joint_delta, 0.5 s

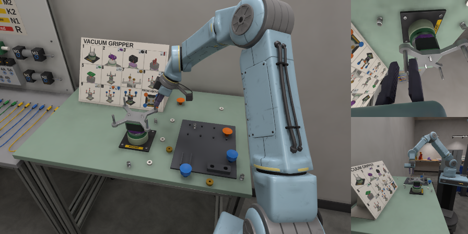R joints 60 40 25 94 1 47 -92, 528 -336 157, 38 21 -90, -48 88 0, 18. Torso joints 561. Base. Camera 149 261 651, 35 -70 -62, -89 -46 2

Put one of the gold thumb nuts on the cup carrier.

R433401397661471424652515
